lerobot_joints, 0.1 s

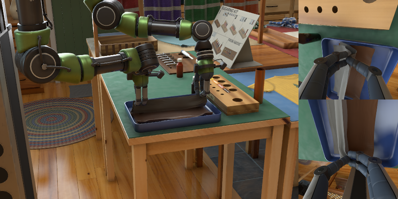R joints -25 -7 96 55 -74 100, 367 48 871, -4 27 -96, 10 -96 -28, 0, tips 0 -5 141, 12 8 145, -12 6 144. L joints -14 27 59 24 -77 107, 607 76 872, -3 25 -97, 11 -96 -25, 0, tips 0 3 141, 12 -9 144, -12 -8 144. Torso joints 748. Base. Camera 255 -1268 1389, 10 93 -36, 99 -12 -3
{"right_j1.pos": -25.2, "right_j2.pos": -7.3, "right_j3.pos": 96.0, "right_j4.pos": 54.8, "right_j5.pos": -73.7, "right_j6.pos": 99.9, "right_grip.pos": 0, "right_thumb_x.pos": 0.0, "right_thumb_y.pos": -5.0, "right_thumb_z.pos": 141.4, "right_index_x.pos": 11.5, "right_index_y.pos": 7.7, "right_index_z.pos": 144.7, "right_middle_x.pos": -11.5, "right_middle_y.pos": 6.3, "right_middle_z.pos": 144.3, "left_j1.pos": -14.3, "left_j2.pos": 26.8, "left_j3.pos": 58.7, "left_j4.pos": 24.2, "left_j5.pos": -77.2, "left_j6.pos": 106.9, "left_grip.pos": 0, "left_thumb_x.pos": 0.0, "left_thumb_y.pos": 3.4, "left_thumb_z.pos": 141.0, "left_index_x.pos": 11.5, "left_index_y.pos": -9.0, "left_index_z.pos": 144.3, "left_middle_x.pos": -11.5, "left_middle_y.pos": -7.9, "left_middle_z.pos": 144.4, "t1.pos": 747.8, "forward.pos": 0.0, "left.pos": 0.0, "turn_left.pos": 0.0}

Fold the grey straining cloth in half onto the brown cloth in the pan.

{"right_j1.pos": -23.2, "right_j2.pos": -7.7, "right_j3.pos": 94.4, "right_j4.pos": 55.2, "right_j5.pos": -74.3, "right_j6.pos": 97.0, "right_grip.pos": 0, "right_thumb_x.pos": 0.0, "right_thumb_y.pos": 12.7, "right_thumb_z.pos": 131.1, "right_index_x.pos": 11.5, "right_index_y.pos": -10.0, "right_index_z.pos": 135.8, "right_middle_x.pos": -11.5, "right_middle_y.pos": -9.0, "right_middle_z.pos": 136.9, "left_j1.pos": -15.8, "left_j2.pos": 28.6, "left_j3.pos": 53.6, "left_j4.pos": 24.1, "left_j5.pos": -73.6, "left_j6.pos": 106.9, "left_grip.pos": 0, "left_thumb_x.pos": 0.0, "left_thumb_y.pos": -12.8, "left_thumb_z.pos": 131.3, "left_index_x.pos": 11.5, "left_index_y.pos": 6.2, "left_index_z.pos": 136.9, "left_middle_x.pos": -11.5, "left_middle_y.pos": 8.9, "left_middle_z.pos": 136.4, "t1.pos": 747.8, "forward.pos": 0.0, "left.pos": -0.1, "turn_left.pos": 0.0}
